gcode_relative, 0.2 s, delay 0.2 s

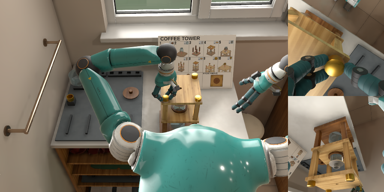R 328 -171 1133, 14 53 -84, -97 24 0, 126, tips 0 -75 146, 12 74 147, -12 74 147. L 318 128 1108, 3 1 -100, -57 82 -1, 19, tips 0 19 145, 12 -19 147, -12 -17 146. Base. Camera -471 95 1971, 67 10 -74, 11 -99 -4

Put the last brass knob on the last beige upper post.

T2 G91 G1 X-0.4 Y-1.0 Z0.1 A0.0 B0.2 C25.8 S30.3
T2 M100 (thumb) 0.0 3.9 0.2
T2 M100 (index) 0.0 -3.4 0.1
T2 M100 (middle) 0.0 -3.4 0.1
